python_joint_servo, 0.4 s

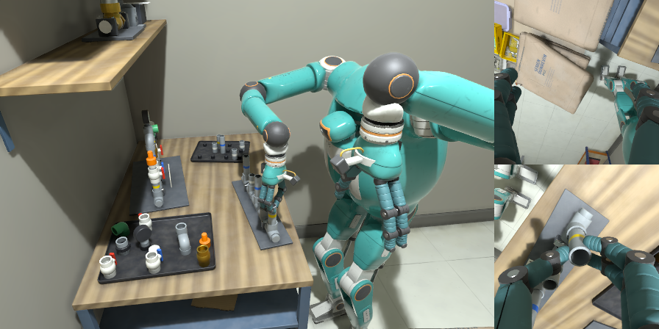R joints 91 21 -75 89 82 -85 56, 413 75 125, 4 3 -100, 87 50 5, 13, tips 0 -14 144, 12 15 145, -12 17 145. L joints 89 91 -56 84 -77 111 -73, 428 467 378, 0 0 -100, 0 -100 0, 126, tips 0 75 145, 12 -74 147, -12 -74 147. Torso joints 481. Base. Camera 782 833 745, -31 -82 -49, -93 37 -3
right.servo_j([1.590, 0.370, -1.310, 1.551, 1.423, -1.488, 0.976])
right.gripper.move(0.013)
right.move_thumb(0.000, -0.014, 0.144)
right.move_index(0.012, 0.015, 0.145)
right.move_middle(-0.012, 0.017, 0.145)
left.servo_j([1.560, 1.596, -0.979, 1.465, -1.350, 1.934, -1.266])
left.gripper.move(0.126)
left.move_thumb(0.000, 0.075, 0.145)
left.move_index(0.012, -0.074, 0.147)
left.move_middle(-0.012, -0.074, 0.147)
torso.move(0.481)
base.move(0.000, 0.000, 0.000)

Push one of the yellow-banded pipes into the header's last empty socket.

right.servo_j([1.563, 0.363, -1.329, 1.546, 1.397, -1.466, 0.973])
right.gripper.move(0.000)
right.move_thumb(0.000, 0.012, 0.129)
right.move_index(0.012, -0.007, 0.135)
right.move_middle(-0.012, -0.008, 0.134)
left.servo_j([1.562, 1.594, -0.979, 1.462, -1.352, 1.935, -1.267])
